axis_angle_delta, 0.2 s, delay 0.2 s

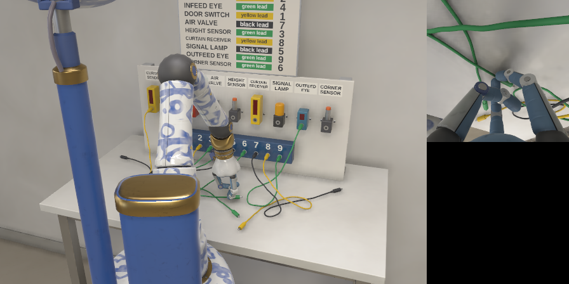R 461 -134 16, -1 -10 -99, -3 -99 10, 13, tips 0 28 100, 8 0 142, -8 -1 142. Base. Camera -794 -107 781, 91 2 -41, 1 -100 -2

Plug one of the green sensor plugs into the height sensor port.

position: 0.2 0.2 3.7; rotation: -0.01 0.05 1.00 4.3; gripper: 1.1; thumb: 0.0 0.0 0.1; index: -1.4 -0.1 -0.8; middle: 1.4 -0.1 -0.8
base: 0.0 0.0 0.0
